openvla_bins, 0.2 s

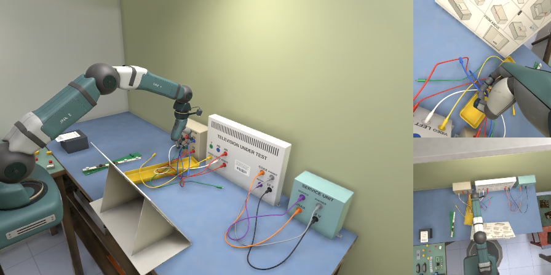R -86 36 1188, 40 66 63, -72 65 -23, 0, tips 19 38 106, 19 51 108, 7 45 63. Base. Camera 720, 5 -90 -43

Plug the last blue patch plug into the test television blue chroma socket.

121 116 123 128 126 127 0 128 128 128 128 128 128 128 128 128 128 128 128
